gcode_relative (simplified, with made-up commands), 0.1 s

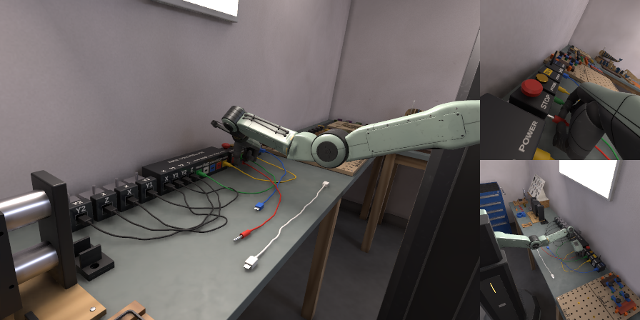R -55 -748 18, -8 -15 -99, -99 7 7, 0, tips 20 45 128, 25 70 130, 8 54 76, -13 51 68. Base. Camera 888 -148 425, -79 -51 -33, -57 82 9

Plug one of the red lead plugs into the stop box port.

G91 G1 X-0.4 Y-2.9 Z0.3 A-0.7 B0.0 C0.0 S0.0
M100 (index) 0.7 -1.1 -0.1
M100 (middle) 0.0 0.0 -1.3
